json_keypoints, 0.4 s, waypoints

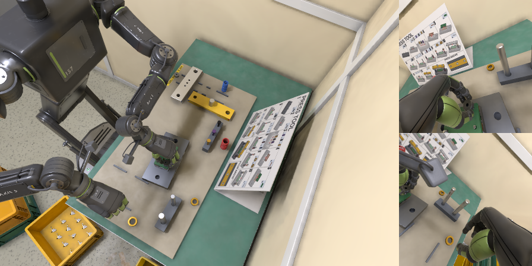R 461 -325 176, 0 0 -100, 100 9 0, 11, tips 15 28 125, 15 66 125, 6 43 74, -10 40 66, -22 39 59. L 508 -116 100, 6 -7 -100, -94 -35 -3, 18, tips 14 -30 125, 24 -62 126, 6 -63 126, -10 -43 56, -22 -42 51. Base. Camera 719 -380 972, -16 44 -88, 89 46 7
{"right": {"points": [461.2, -324.6, 296.2, 445.3, -326.2, 176.3, 476.3, -323.4, 176.2], "thumb": [14.8, 28.2, 124.6], "index": [15.2, 65.6, 125.3], "middle": [6.4, 43.0, 73.9], "ring": [-9.9, 40.3, 65.9], "little": [-21.5, 39.1, 59.4]}, "left": {"points": [500.6, -107.8, 219.6, 490.3, -122.4, 99.5, 525.5, -109.4, 100.7], "thumb": [13.9, -30.1, 124.6], "index": [24.0, -61.8, 125.6], "middle": [6.4, -63.5, 125.5], "ring": [-10.3, -43.1, 55.6], "little": [-21.8, -41.9, 50.6]}, "base": [0.0, 0.0, 0.000]}

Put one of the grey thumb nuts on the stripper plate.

{"right": {"points": [461.1, -324.6, 296.3, 445.3, -326.2, 176.4, 476.1, -323.5, 176.2], "thumb": [14.8, 28.3, 124.5], "index": [15.1, 65.3, 125.2], "middle": [6.4, 43.2, 73.4], "ring": [-9.9, 40.4, 65.4], "little": [-21.4, 39.1, 59.4]}, "left": {"points": [500.9, -108.0, 217.3, 497.7, -119.8, 97.4, 518.6, -112.1, 98.2], "thumb": [16.9, -43.3, 120.6], "index": [22.4, -53.4, 122.9], "middle": [6.4, -58.6, 123.9], "ring": [-10.7, -42.6, 56.1], "little": [-21.0, -41.1, 51.2]}, "base": [-0.2, 0.1, 0.000]}
